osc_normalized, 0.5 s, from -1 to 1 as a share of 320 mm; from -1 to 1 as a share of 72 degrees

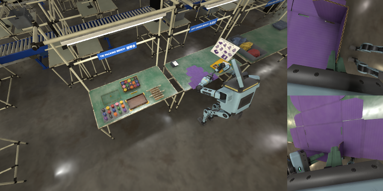R 529 -134 917, 12 40 -91, 16 -91 -38, 0. L 453 -14 839, 1 -38 -93, -100 0 -1, 3. Base. Camera -235 1539 2548, 48 -20 -85, -43 -90 -4

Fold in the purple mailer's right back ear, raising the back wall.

[0.179, -0.152, -0.088, 0.125, 0.017, -0.236, 1.00, -0.007, -0.001, -0.018, -0.001, -0.065, -0.001, 1.00, 0.000, 0.000, 0.000]
